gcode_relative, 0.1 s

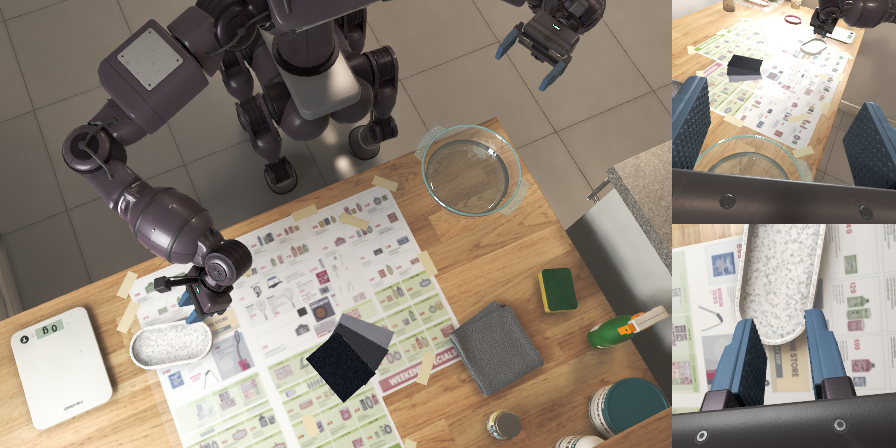R 693 -531 121, 11 -62 -77, -99 -5 -10, 30. L 575 233 365, 39 -92 -7, -92 -39 -3, 94. Camera 1030 -385 1361, -29 15 -94, 41 91 2

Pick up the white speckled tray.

T1 G91 G1 X-3.2 Y-7.6 Z-11.1 A-0.2 B1.4 C-4.1 S30.0
T2 G91 G1 X0.0 Y-0.1 Z0.0
